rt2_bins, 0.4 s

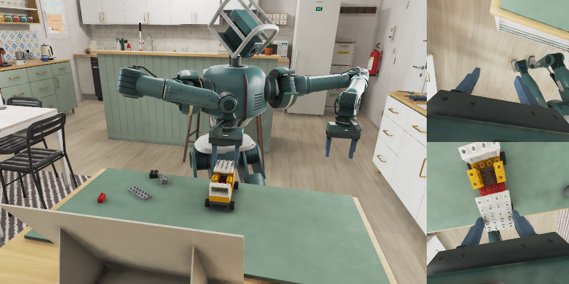R 343 -142 122, 0 -1 -100, -44 -90 0, 63. L 359 310 108, -1 1 -100, -44 -90 0, 75. Base. Camera 1192 -432 546, -89 26 -36, 27 96 1

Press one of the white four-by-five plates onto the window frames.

0 128 128 125 128 128 129 134 128 128 128 128 128 128 81 128 128 128
